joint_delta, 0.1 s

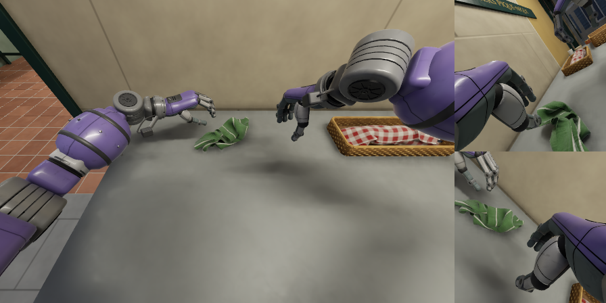R joints 115 58 -82 121 60 -69 51, 524 -157 167, 3 1 -100, 96 27 3, 55, tips 15 12 124, 21 82 125, 4 82 125, -12 83 122. L joints 78 33 -43 72 116 -48 -68, 635 65 108, 25 -58 -77, -32 71 -63, 24, tips 15 -28 125, 21 -67 125, 4 -67 125, -12 -67 122. Torso joints 387. Base. Head 0 49. Camera 178 0 463, 66 0 -75, 0 -100 0

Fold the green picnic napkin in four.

R500500500500500500500501t500500500i500500500m500500500r500500500 L499482498479494503487499t500500499i500500500m500500500r500500500 B500500500
